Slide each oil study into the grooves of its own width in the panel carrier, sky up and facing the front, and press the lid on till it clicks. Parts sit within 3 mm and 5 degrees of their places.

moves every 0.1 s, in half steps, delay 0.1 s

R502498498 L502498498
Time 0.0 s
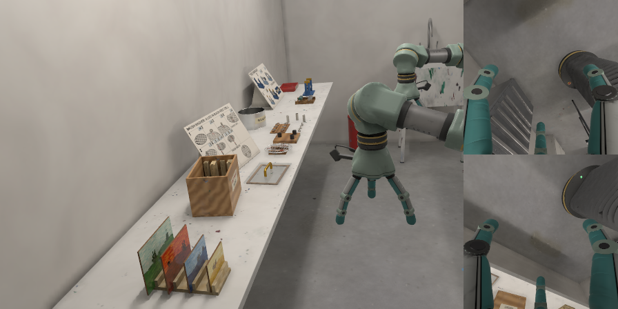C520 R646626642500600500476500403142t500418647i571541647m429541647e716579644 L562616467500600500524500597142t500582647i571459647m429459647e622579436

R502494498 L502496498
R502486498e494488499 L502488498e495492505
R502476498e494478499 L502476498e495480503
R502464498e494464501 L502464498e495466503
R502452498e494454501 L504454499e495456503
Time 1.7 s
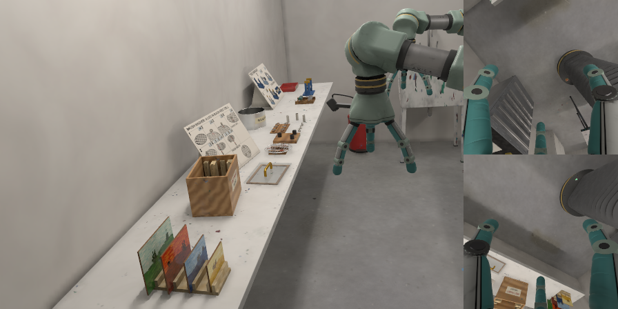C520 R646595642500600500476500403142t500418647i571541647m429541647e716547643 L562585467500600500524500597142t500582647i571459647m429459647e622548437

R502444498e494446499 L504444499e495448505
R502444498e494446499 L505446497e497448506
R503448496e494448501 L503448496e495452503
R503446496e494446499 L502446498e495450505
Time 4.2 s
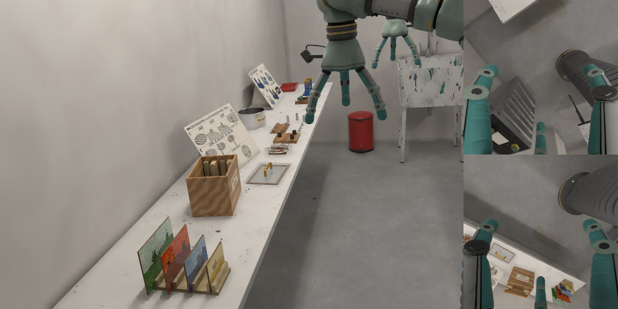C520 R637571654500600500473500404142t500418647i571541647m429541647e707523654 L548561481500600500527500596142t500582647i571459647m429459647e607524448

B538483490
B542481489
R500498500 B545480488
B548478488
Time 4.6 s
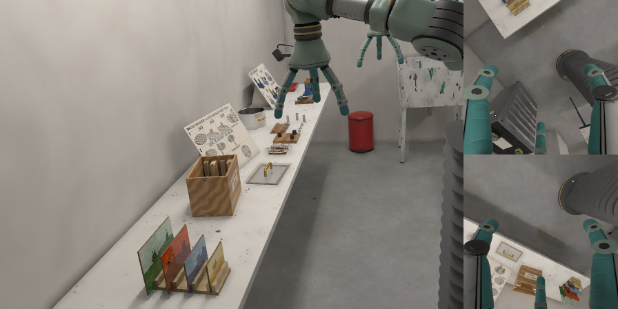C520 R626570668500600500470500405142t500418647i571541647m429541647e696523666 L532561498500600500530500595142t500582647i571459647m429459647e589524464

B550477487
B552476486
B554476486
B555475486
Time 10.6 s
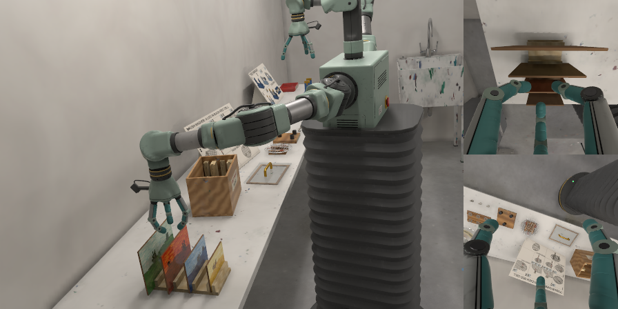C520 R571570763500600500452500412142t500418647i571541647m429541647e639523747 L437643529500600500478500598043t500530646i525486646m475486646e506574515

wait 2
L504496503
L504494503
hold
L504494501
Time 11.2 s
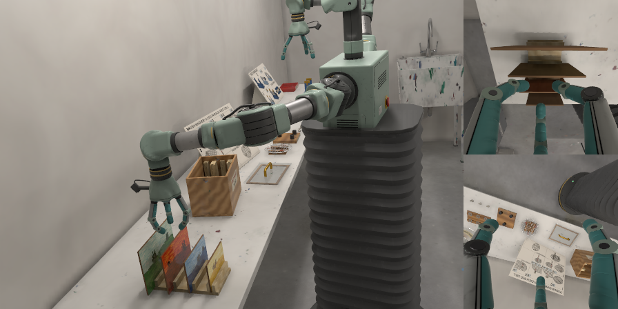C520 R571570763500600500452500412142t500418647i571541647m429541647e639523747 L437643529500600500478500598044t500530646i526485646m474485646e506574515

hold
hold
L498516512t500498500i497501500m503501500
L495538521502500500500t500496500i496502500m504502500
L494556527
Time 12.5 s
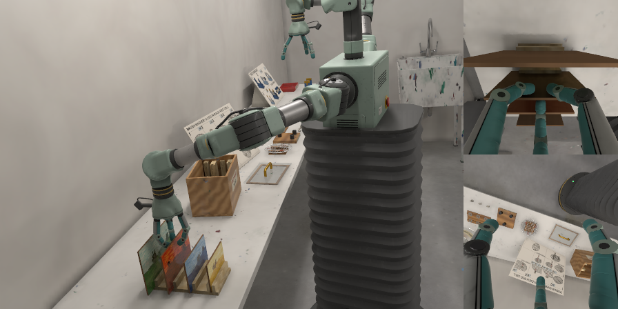C520 R571570763500600500452500412142t500418647i571541647m429541647e639523747 L435659533500600500478500598022t500520646i516490647m484490647e501578520

Lt500496500i496503500m504503500
L504496501t500495500i496503500m504502500
Lt500495500i496502500m505502500
Lt500495500i495502500m505502500
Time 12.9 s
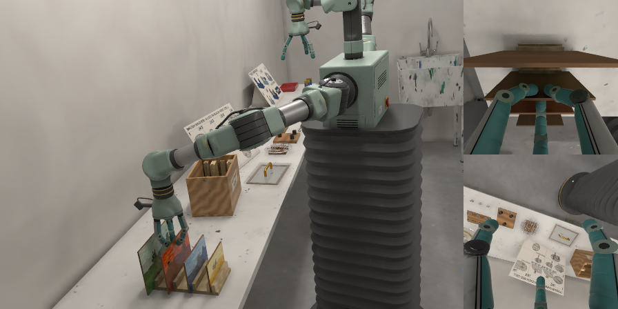C520 R571570763500600500452500412142t500418647i571541647m429541647e639523747 L435659533500600500479500598011t500513647i512494647m489493647e501578520

Lt500495500i495502500m503501500
Lt500500499i495503499m500500499
Li494503499
Lt500495498i494503497m508505496
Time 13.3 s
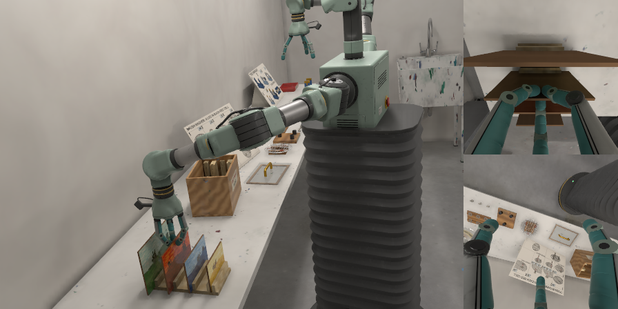C520 R571570763500600500452500412142t500418647i571541647m429541647e639523747 L435659533500600500478500598007t500512646i508496647m488493647e501578519

Lt500486494i485508490m518511490
Lt500479489i476513481m527516481
L504494501t500479487i474513478m529517477
L504474501i475513479
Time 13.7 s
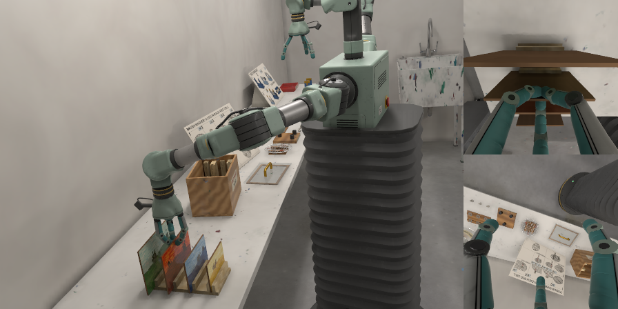C520 R571570763500600500452500412142t500418647i571541647m429541647e639523747 L435659533500600500478500598000t500507646i506498645m490494647e501578519

L502450500
L502420502m528516478
L502398502
L504378503
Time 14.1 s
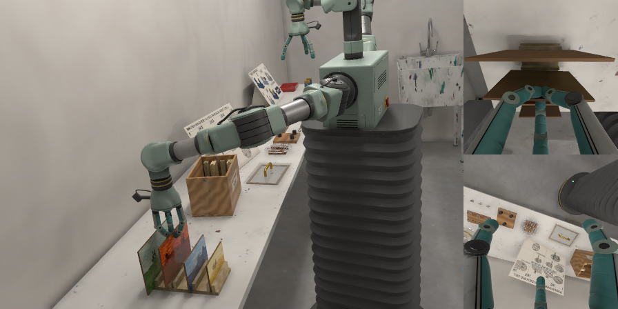C520 R571570763500600500452500412142t500418647i571541647m429541647e639523747 L435648533500600500478500598000t500507645i506498645m491494647e503575518

L504368501m528517478
L504364501
L502368500
L504388501
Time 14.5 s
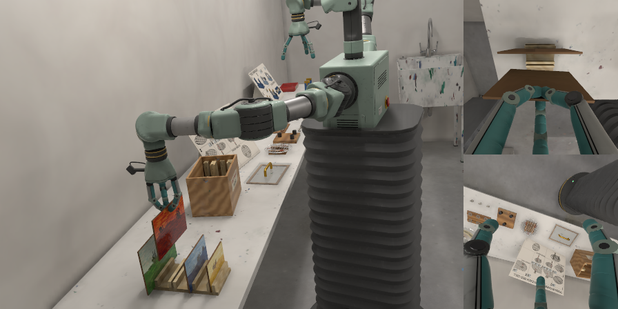C520 R571570763500600500452500412142t500418647i571541647m429541647e639523747 L435625533500600501479499598000t500507645i506499645m491494647e504569517

L504412501
L504446501
hold
hold
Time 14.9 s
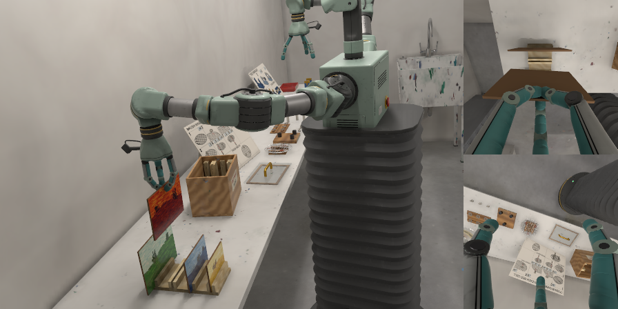C520 R571570764500600500452500412142t500418647i571541647m429541647e639523747 L435614533500600500478500598000t500507645i506499645m491494647e504565518

hold
L506496527
L508496558500498500500
L512494597500496500500
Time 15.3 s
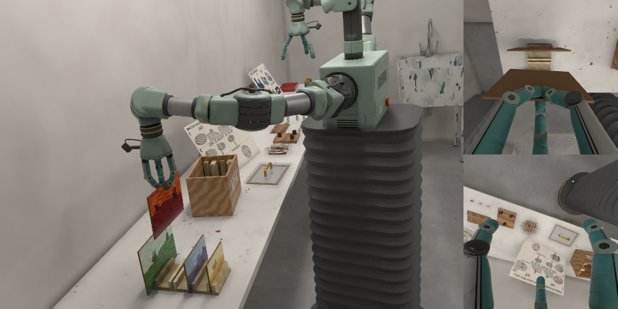C520 R571570763500600500452500412142t500418647i571541647m429541647e639523747 L435614537500600500478500598000t500507645i506499645m491494647e503565519

L515494623500494498500
L518494644500494498500e465478546
L518494654500494498500
L520494656500492500500
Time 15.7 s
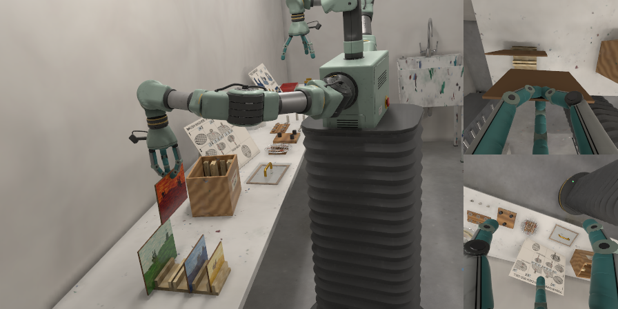C520 R571570763500600500452500412142t500418647i571541647m429541647e639523747 L437614557501600500475500597000t500507645i506499645m491494647e500563523

L520494656500492500500
L520494654500492498500
L520494656500494498500
L518496656500494498500
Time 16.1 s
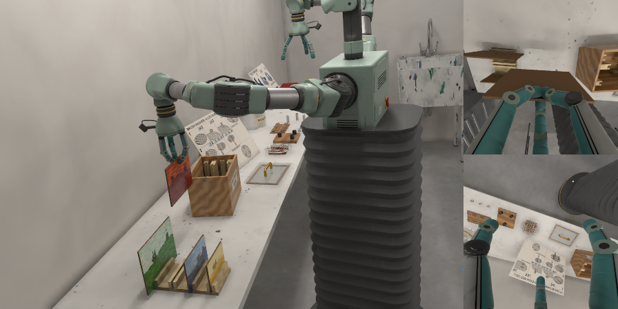C520 R571570764500600500452500412142t500418647i571541647m429541647e639523747 L440613588502600499470501595000t500507645i506499645m491494647e490559539

L518496656500494500500
L518496654500494500500
L518494654500492498500
L518494654500492498500
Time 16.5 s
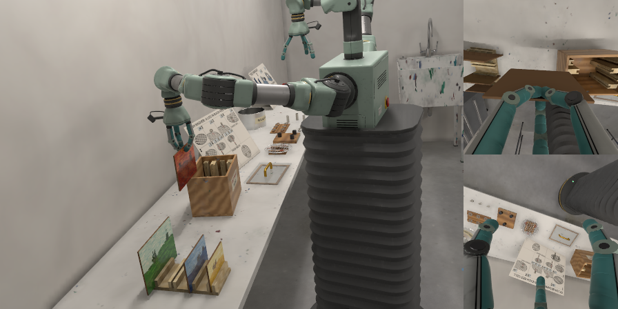C520 R571570764500600500452500412142t500418647i571541647m429541647e640523747 L443613615503600499467502594000t500507645i506499645m491494647e482557558

L518496654
L518496654502494500500
L519496648502494500500
L517494632500494500500
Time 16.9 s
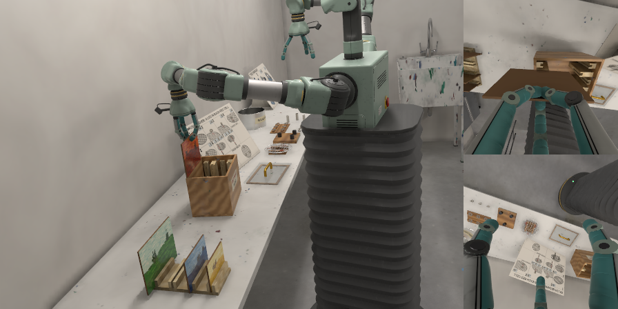C520 R571571764500600500452500412142t500418647i571541647m429541647e640523747 L445613643504600499463503593000t500507645i506499645m491494647e479556582

L515498609500494500500
L510504574
L506514543
L504522517
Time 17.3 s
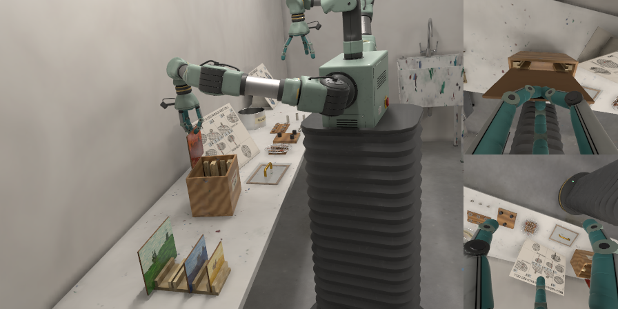C520 R572571764500600500452500412142t500418647i571541647m429541647e640523747 L447614659504600498460503592000t500507645i506499645m491494647e479557597

L502524502
L503516496
L503508496
hold
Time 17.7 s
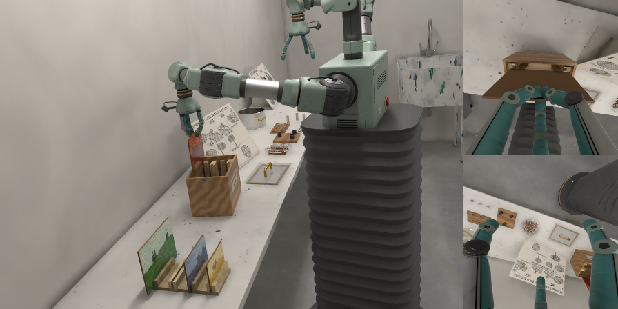C520 R571570764500600500452500412142t500418647i571541647m429541647e640523747 L447618659504600499460503592000t500507645i506499645m491494647e479559598

hold
hold
hold
hold
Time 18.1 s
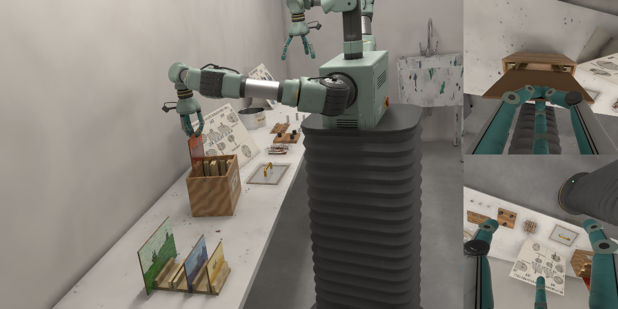C520 R572571764500600500452500412142t500418647i571541647m429541647e640523747 L447618660504600499461503592000t500507645i506499645m491494647e479559598

L501498494
L499498490
hold
hold
hold
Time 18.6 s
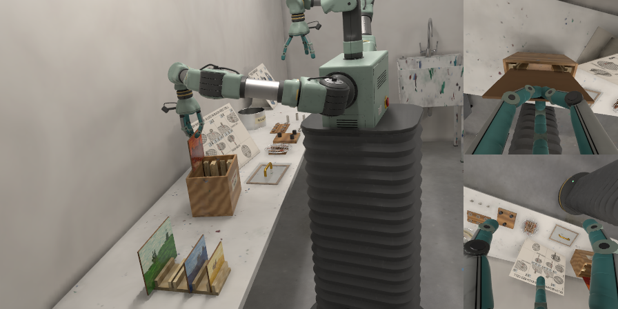C520 R572571764500600500452500412142t500418647i571541647m429541647e640523747 L447618659504600499461503592000t500507645i506499645m491494647e479559597

L503500496
L503512494500498498500
L505526493
L503536492
L503536494
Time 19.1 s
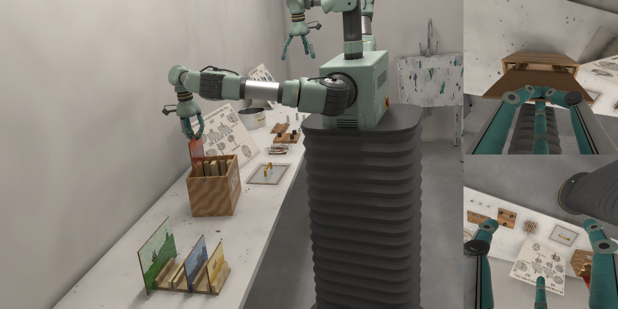C520 R572571764500600500452500412142t500418647i571541647m429541647e640523747 L447622658505600499460503591000t500507645i506499645m491494647e478562596

L503534496
L503528496
L503518496
hold
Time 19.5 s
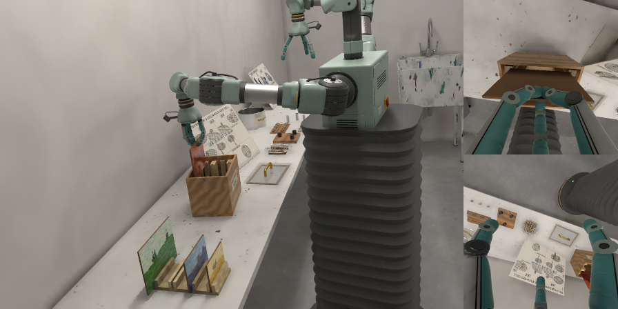C520 R572571764500600500452500412142t500418647i571541647m429541647e640523747 L447627658505600499460503591000t500507645i506499645m491494647e478565596

hold
hold
L503520496
L503544496
L503566496501500506500
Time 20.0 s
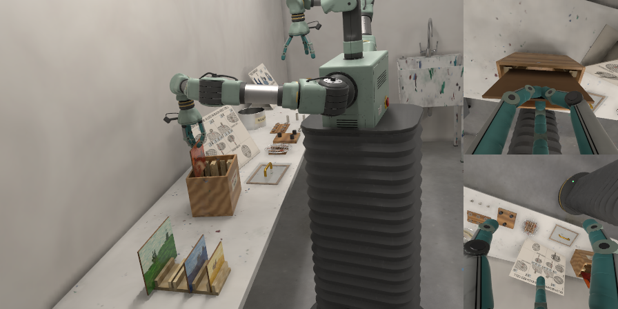C520 R572571764500600500452500412142t500418647i571541647m429541647e640523747 L447630658505600499460503592000t500507645i506499645m491494647e477567596

L503574496502500512500
L505574497505500525500
L507572495507500533500
L509562495507500533500
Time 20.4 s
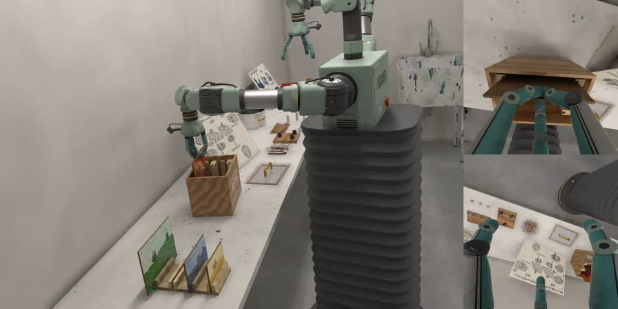C520 R571571764500600500452500412142t500418647i571541647m429541647e640523747 L447643658496600500460498591000t500507645i506499645m491494647e476575592

L507552495508500529500
L505540497505500523500
L503532496504500517500
L503520496503500510500
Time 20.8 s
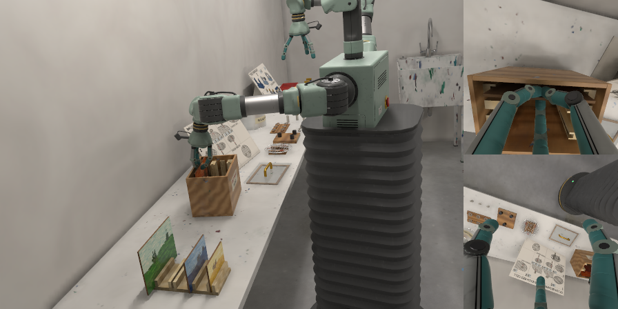C520 R572571764500600500452500412142t500418647i571541647m429541647e640523747 L448652658479598503461488591000t500508646i506499645m491494646e476580588

L501508496
Lm527517479
Lt500480487
hold
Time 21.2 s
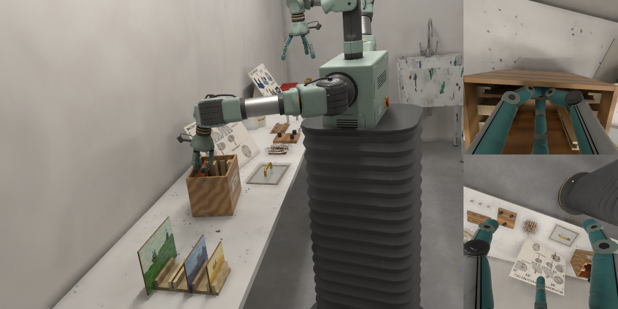C520 R572571764500600500452500412142t500418647i571541647m429541647e640523747 L448654658476597504461486591001t500508646i506499646m490494647e476580588

Lt500484491i481509486m521513486
Lt500495497i493503496m508505496
L501496496t500501500i501500500m499500500
L501494496t500502500i502499500m499499500
L500488498t500503500i503498500m498498500
L500472498t500503499i503498499m498498499
L500452498t500504500i506495500m497498499
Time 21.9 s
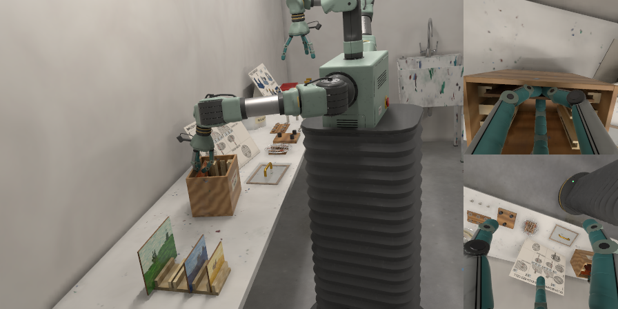C520 R572571764500600500452500412142t500418647i571541647m429541647e640523747 L448652658476597504461486591008t500512646i509498646m487492647e476579588

L500436498497502492500i505494500
L500432498495506481500i504496501m499500500
L502436498495506477500t500501500m501501500
L502446498497506479500t500501500
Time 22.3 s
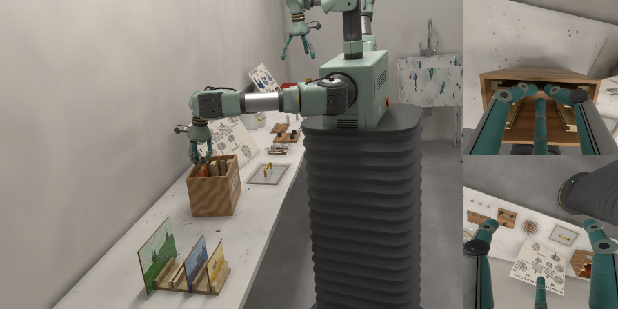C520 R572571764500600500452500412142t500418647i571541647m429541647e640523747 L448642658484599503462491592016t500515646i514493646m486491646e476573589

L502464498498504486500
hold
hold
hold
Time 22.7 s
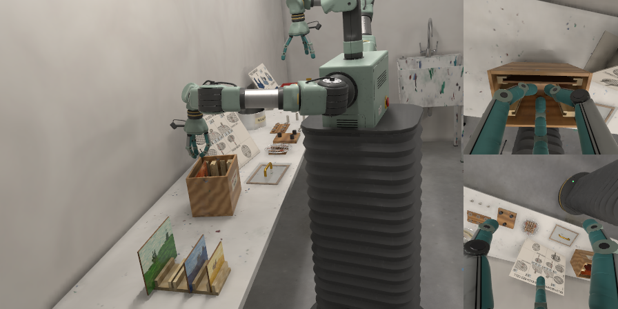C520 R572571764500600500452500412142t500418647i571541647m429541647e640523747 L448638658490599502463495593015t500515646i514493646m487492646e476570590

L501498496
L501498492500498500500t500505500i504497500m496498500
L500498472500484500500t500514500i511493500m488493500
L502498446502466498500t500514500i512492500m487493500
L502498413503446496500
L502498387503428496500
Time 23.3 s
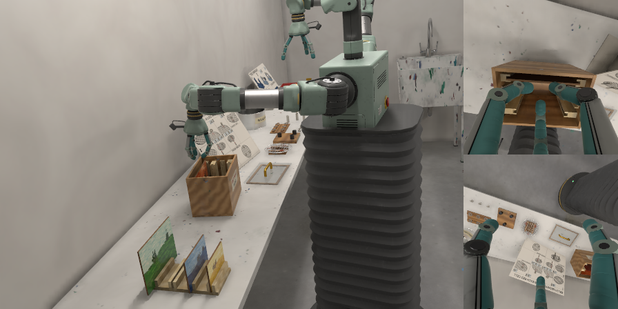C520 R572571764500600500452500412142t500418647i571541647m429541647e640523747 L448638653490600501452494588039t500528646i523487646m477486646e476570583

L503498369503418494500
L503498363503412494500
L504498359503410494500
L504498361503408494500
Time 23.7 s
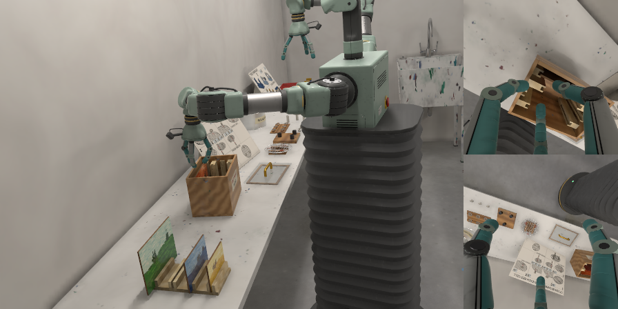C520 R572570764500600500452500412142t500418647i571541647m429541647e640523747 L448638634493600499420495560045t500530646i526485646m473485646e477571568

L504498361503408492500
L504498361503410492500
L504498361503410494500
L504496359503410494500
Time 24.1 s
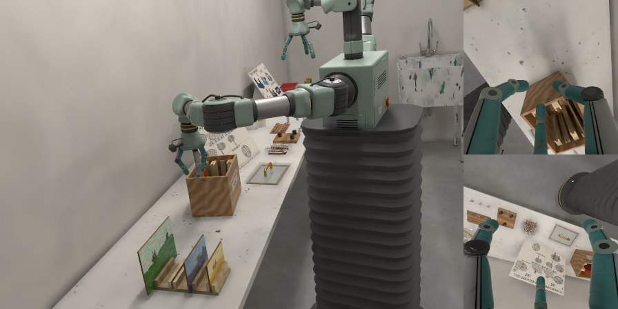C520 R572570764500600500452500412142t500418647i571541647m429541647e640523747 L449638607498600499400498502045t500530646i526485646m473485646e485575543

L504496361503410496500
L504498361500410498500
L506498361500410500500
L506498361500408500500
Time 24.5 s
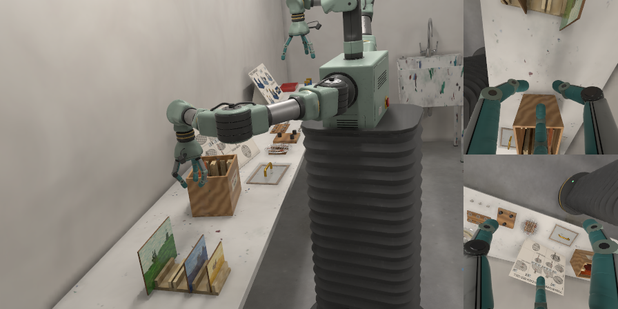C520 R571570764500600500452500412142t500418647i571541647m429541647e640523747 L449638586500600500410500456045t500530646i526485646m473485646e493576530

L506498361500408500500
L506498361500410500500
L504496361498410500500
L505498363498410500500
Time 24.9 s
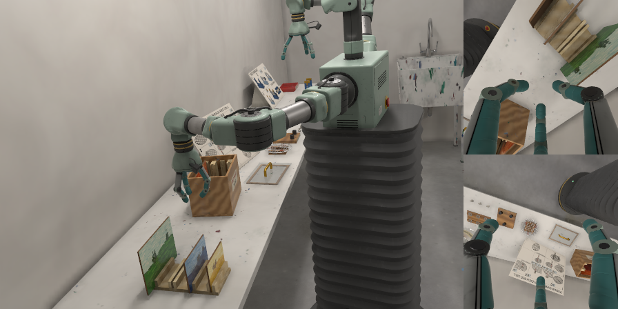C520 R571570763500600500452500412142t500418647i571541647m429541647e639523747 L450638558500600501453500412045t500530646i526485646m473485646e507579513

L504500373498410500500
L504504387500412500500
L504524404500430500500
L505546420500452500500
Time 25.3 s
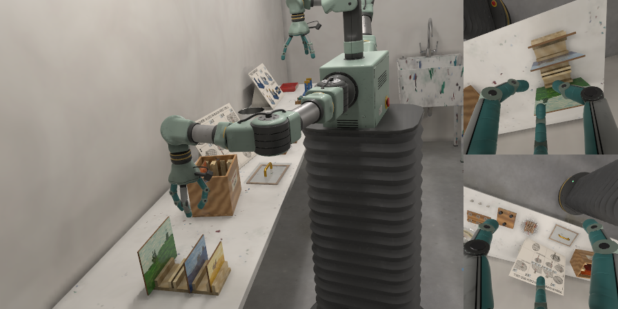C520 R571570763500600500452500412142t500418647i571541647m429541647e639523747 L450638539500600500499500400045t500530646i526485646m473485646e514579508

L503562448498474500500
L504562472
L503542490
L502518498500500502500
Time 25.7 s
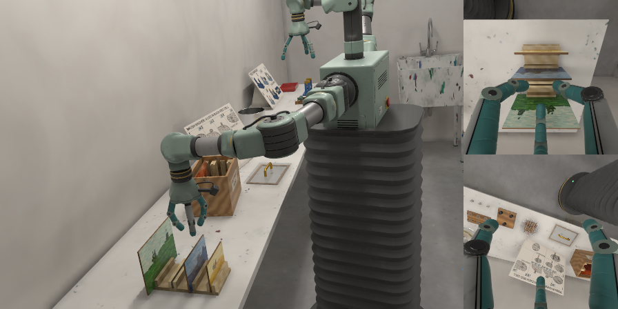C520 R571570763500600500452500412142t500418647i571541647m429541647e639523747 L451648528501600500522500402045t500530646i526485646m473485646e517580506

hold
hold
hold
hold
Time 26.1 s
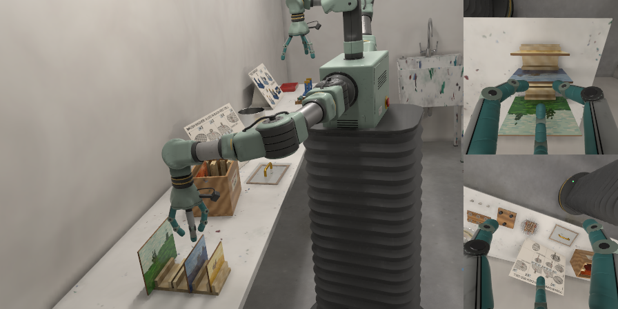C520 R571570763500600500452500412142t500418647i571541647m429541647e639523747 L451650528500600500522500402045t500530646i526485646m473485646e517581506

hold
L501496504
hold
L503496505
hold
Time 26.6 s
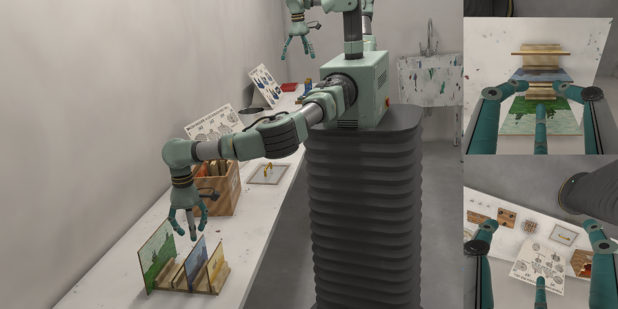C520 R571570763500600500452500412142t500418647i571541647m429541647e639523747 L451650528500600500522500402045t500530646i526485646m473485646e517581506

hold
L502500500
L502516500t500496500i497502500m504502500
L502534502
L502550502t500496500i497502500
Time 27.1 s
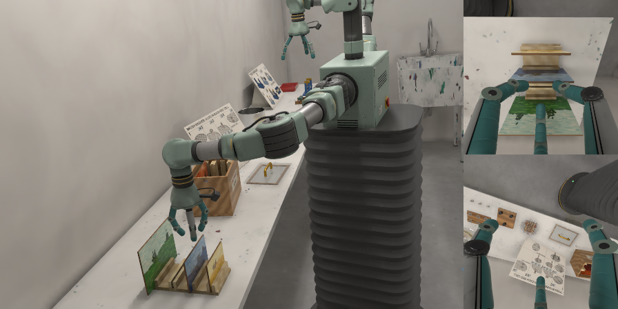C520 R571570763500600500452500412142t500418647i571541647m429541647e639523747 L451652528500600500522500402042t500529646i525485646m475486646e517581506

L502556502t500496500i497502500m504502500
L502552500t500496500i497502500
L502544500t500496500i497502500m504502500
L504530501t500496500i497502500m504502500
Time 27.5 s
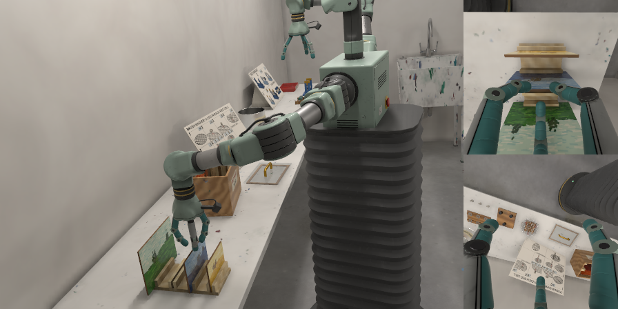C520 R571570763500600500452500412142t500418647i571541647m429541647e639523747 L450662529500600500522500402033t500523646i522487646m479488646e515582508

L504518501t500496500i497502500m504502500
Lt500496500i496502500m504502500
Lt500496500m504502500
Lt500496500i496502500m504502500
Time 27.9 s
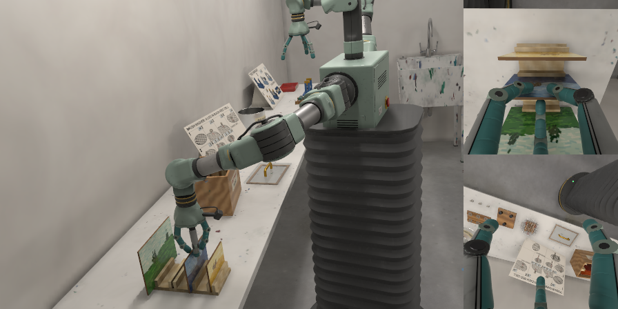C520 R571570763500600500452500412142t500418647i571541647m429541647e639523747 L451665529500600500522500402024t500519646i518490646m483490646e514583508

Lt500496500i496502500m504502500
Lt500496500m504503500
Lt500496500i496502500m504503500
Lt500496500i496502500m504503500
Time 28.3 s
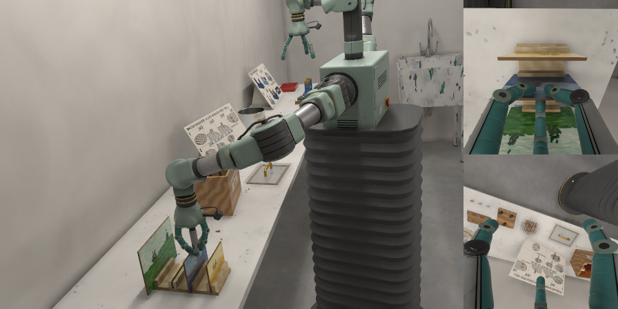C520 R571570763500600500452500412142t500418647i571541647m429541647e639523747 L451665529500600500522500402014t500514646i514492646m488493646e514583508

Lt500496500i496502500m504502500
Lt500501500i496502500m500500499
Li496503500m500500499
Li496503500
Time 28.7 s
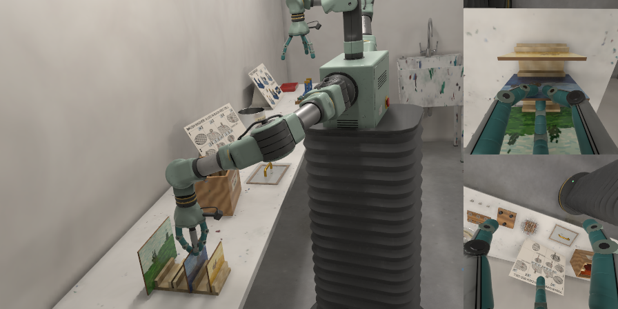C520 R571570763500600500452500412142t500418647i571541647m429541647e639523747 L451665529500600500522500402009t500512647i511493647m489493647e514583508

Li495503500
L502494500i495502500
L502478500t500497499i495502497m504502498
L502454500t500489495i486507490m515508492
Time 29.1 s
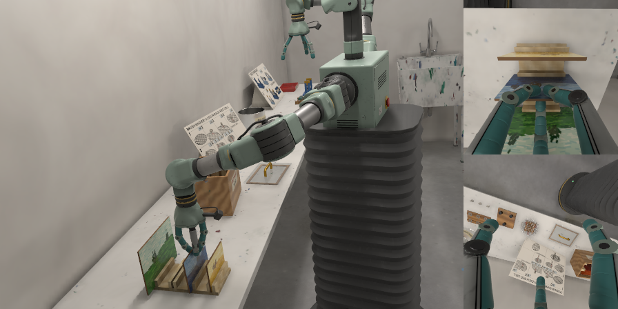C520 R571570763500600500452500412142t500418647i571541647m429541647e639523747 L451665529500600500521500402008t500513647i507497648m488493647e514583508

L502424500t500481489i477512481m524514483
L504402501t500481488i475513479m527515480
L504382501t500482489
L502370500
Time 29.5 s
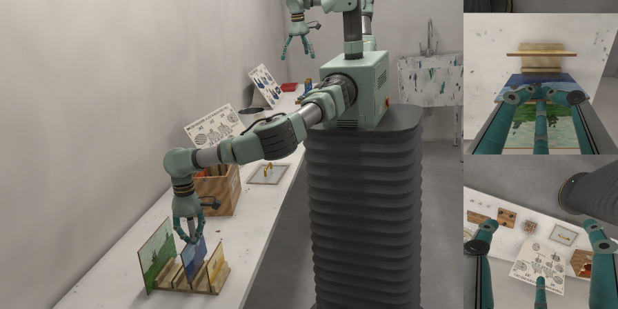C520 R571570763500600500452500412142t500418647i571541647m429541647e639523747 L450652529500600500521500402001t500508644i505499645m490495646e517580506

L502366500
L502368500
L502388500
L504410503
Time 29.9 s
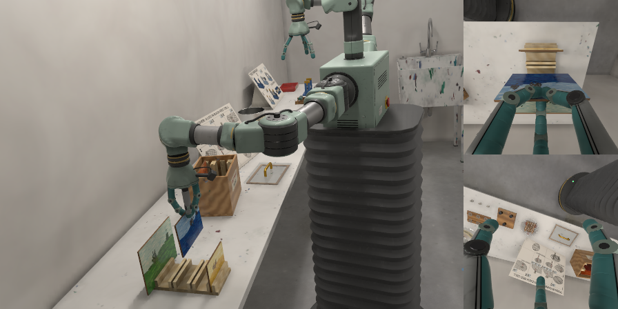C520 R571570763500600500452500412142t500418647i571541647m429541647e639523747 L450630528499600500521500402000t500508644i505499645m490495646e517578506

L504444503
hold
hold
hold
